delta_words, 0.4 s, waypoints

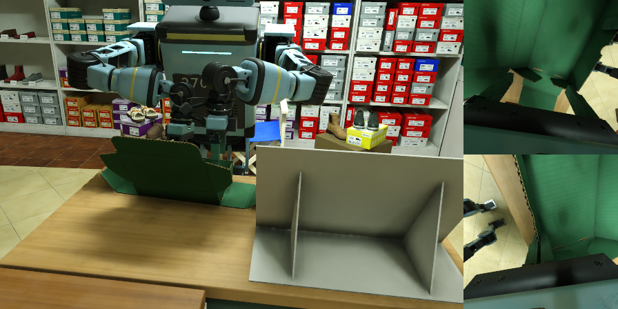R -151 449 1049, -5 98 -19, -22 -20 -96, 3. L -27 371 907, 0 100 0, 12 0 99, 105. Base. Camera 494, 1 37 93, 100 -2 0

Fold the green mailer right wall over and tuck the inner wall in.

R left 25 up 2 near 25 tipaway 7 ccw 6 tipright 1 close 2 L right 0 B500500500
